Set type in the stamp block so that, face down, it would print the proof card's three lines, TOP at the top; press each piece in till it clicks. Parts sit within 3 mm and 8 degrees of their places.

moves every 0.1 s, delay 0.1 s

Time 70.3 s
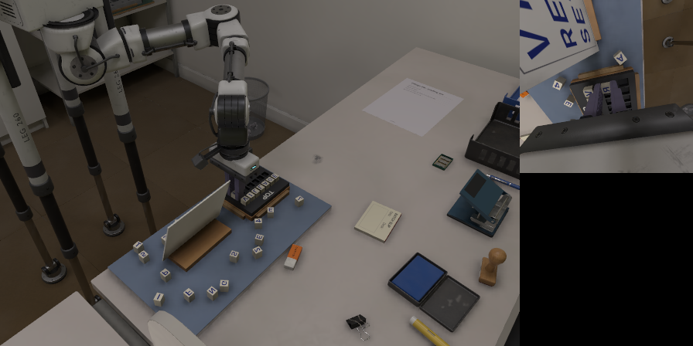C541 R489676431500600500425500566015e479610520

R500501499e500498499
Re500499500
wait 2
R500501499500500500510
R500501499500500500506
hold
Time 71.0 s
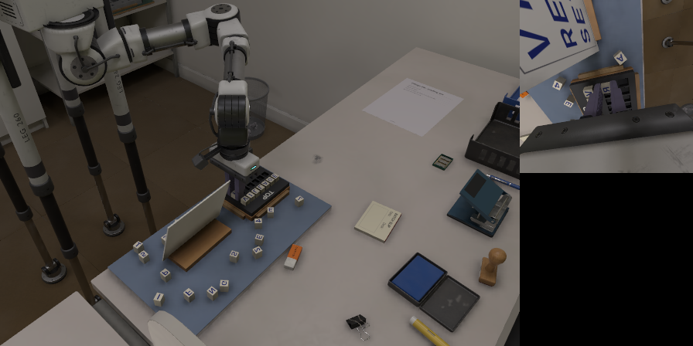C541 R489676431500600500425500566020e479609520

hold
R500498500
R500490501
R501482500500501500500
R507480497500509500500
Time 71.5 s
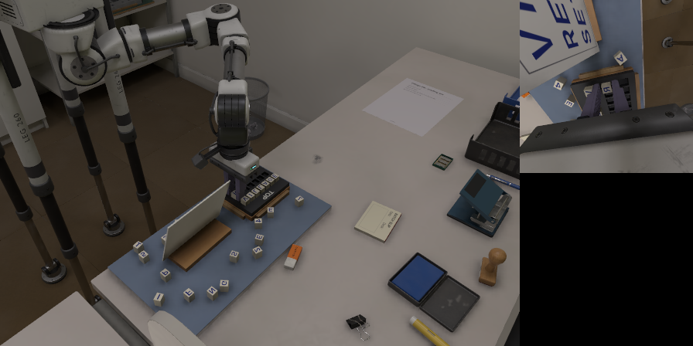C541 R489673431500600500425500566021e479608521

R515483493500519500500
R529492488500532500500e505500485
R540500483500541500500e508505476
R539506483500540500500e508509475
R532510486499534499500e506510480
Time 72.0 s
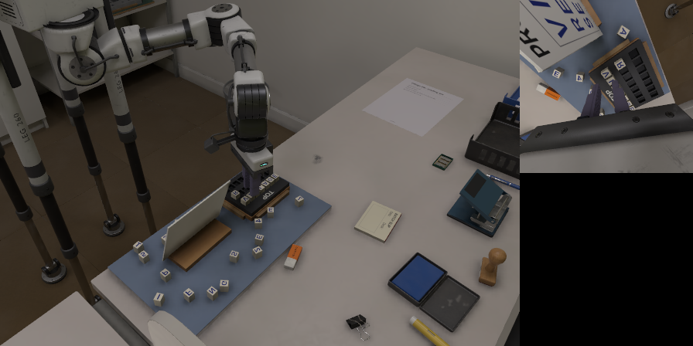C541 R503668425499600500468499595021e482609511

R521511491499524499500
R511510495500514499500
R504506498500506499500
hold
R500500500500500500500
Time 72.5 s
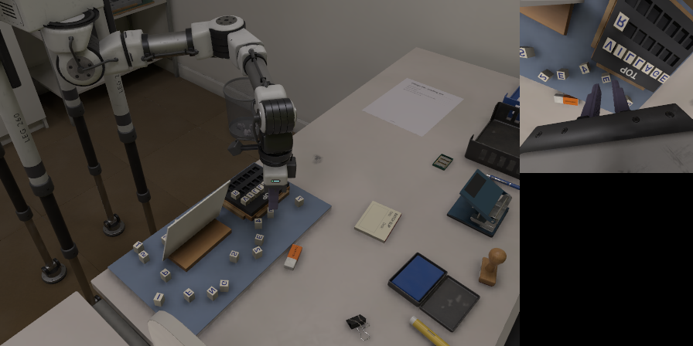C541 R511673421500600500499500600021e483612508

hold
R500502500
R500507501
R500512501
R500514500
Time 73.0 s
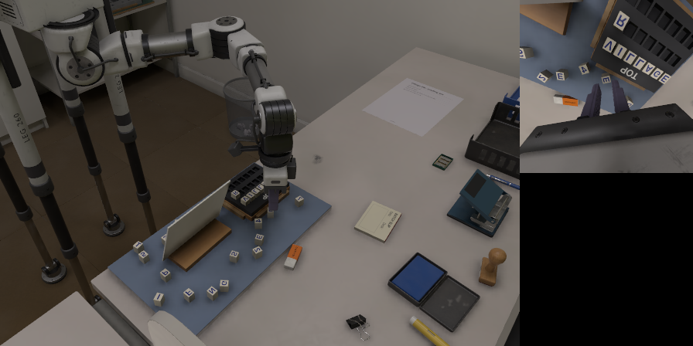C541 R511675421500600500499500600021e483613508

R499513500
R499509500
R500505500
hold
hold
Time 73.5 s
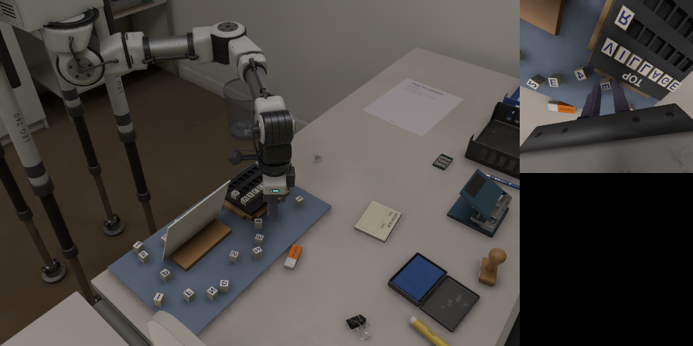C541 R510680421500600500499500600021e483616508

hold
R500500500500500500479
hold
hold
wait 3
R500493500e499493502
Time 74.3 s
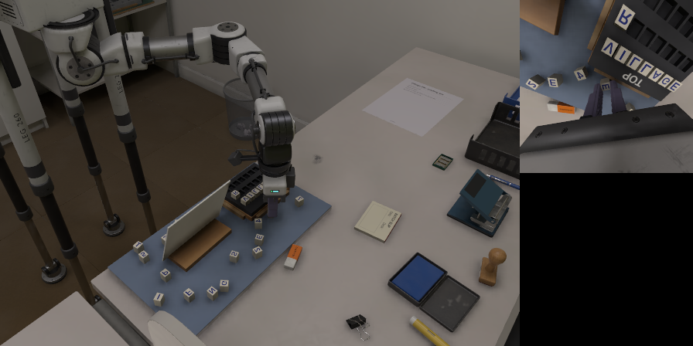C541 R510680421500600500499500600015e483616508

R500481500e499486501
R500466506500495500500
R500455517500486500500
R493460526500476500500e491478526
R481478529500468501500e489482530
